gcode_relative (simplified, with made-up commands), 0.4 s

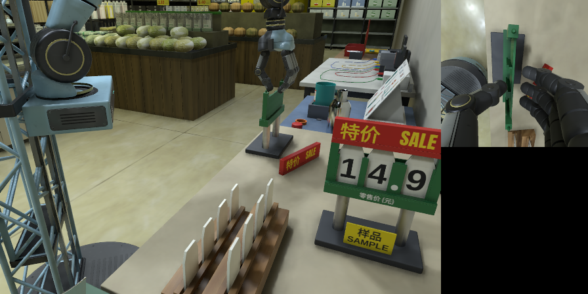R 707 -2 225, 7 -7 -99, 75 -65 10, 23, tips 0 -25 176, 30 21 178, 0 21 178, -30 21 178. Camera 228 -975 466, 25 88 -40, 96 -28 0

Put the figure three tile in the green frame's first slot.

G91 G1 X-21.3 Y-40.1 Z39.8 A0.0 B0.0 C0.0 S29.8
M100 (thumb) 0.0 1.3 -0.4
